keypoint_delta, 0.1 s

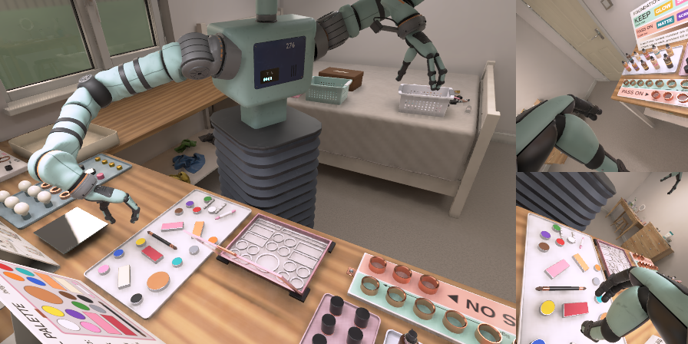R -371 506 598, 0 100 0, 99 0 13, 37, tips 13 14 104, 20 64 105, 5 65 105. L 387 232 762, 0 100 0, -52 0 85, 81, tips 13 10 103, 18 -89 104, 3 -90 105. Base. Camera 642, -2 53 84, 100 4 0

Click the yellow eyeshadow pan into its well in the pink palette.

R500546520505500501496500498t500499500i500501500m500500501 L500500500 B500500500
